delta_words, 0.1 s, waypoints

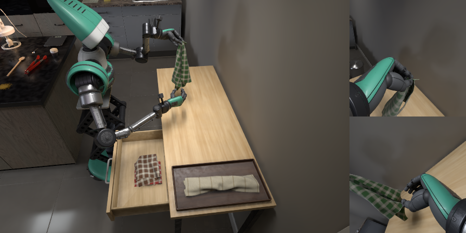R 26 819 1066, 11 -1 99, 99 1 -11, 24, tips 15 27 124, 21 66 126, 4 67 125, -13 67 122, -27 69 109. L 42 576 1234, 80 53 -28, -37 6 -93, 0, tips 15 -38 124, 23 -50 126, 4 -48 125, -13 -47 122, -28 -49 110. Base. Camera 1863, 0 70 71, 100 0 0

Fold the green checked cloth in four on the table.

R right 0 tipaway 0 close 1t500500500i500500500m500500500r500500500l500499500 L right 6 down 3 away 1 tipaway 3 cw 3 tipleft 5t503475488i496516493m501506497r500500500l500499500 B500500500
